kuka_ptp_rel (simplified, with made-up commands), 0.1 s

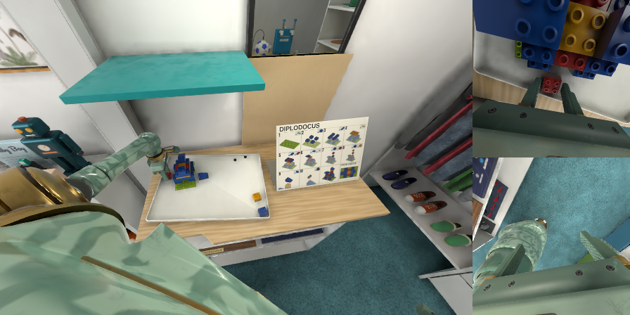R joints -15 -2 19 118 141 123 119, 246 -329 -4, 0 0 -100, 0 -100 0, 110. L joints 0 53 3 77 84 -96 -30, 334 569 30, 1 -1 -100, -74 -67 0, 40. Torso joints 410. Base. Head 31 47. Camera 111 41 647, 58 35 -73, 51 -86 0

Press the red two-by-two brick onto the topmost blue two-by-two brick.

; hold
